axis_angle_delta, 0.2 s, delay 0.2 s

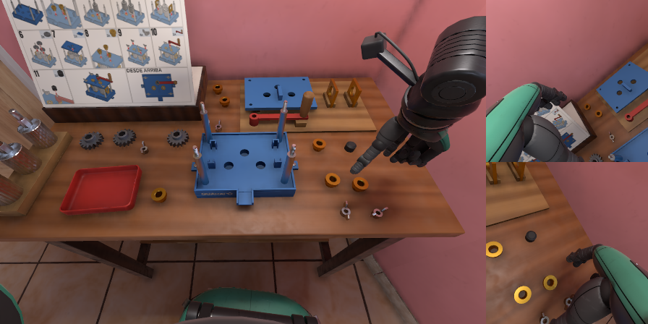R 405 -209 934, -14 22 -97, 55 -80 -26, 96, tips 15 -12 123, 23 106 124, 6 106 125, -10 40 66, -21 39 60. L 519 115 1197, 0 0 -100, -100 0 0, 96, tips 15 12 123, 21 -106 124, 4 -106 125, -13 -107 122, -28 -104 102. Base. Head 6 46. Camera 140 9 1267, 58 8 -81, 11 -99 -2

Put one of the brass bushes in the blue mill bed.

right position: 0.0 -1.1 0.5; rotation: -0.85 -0.43 -0.30 12.2; thumb: 0.0 0.0 0.0; index: 0.0 0.0 0.0; ring: 0.0 0.0 0.0; little: 0.0 0.0 0.0
left position: 0.0 0.0 0.0
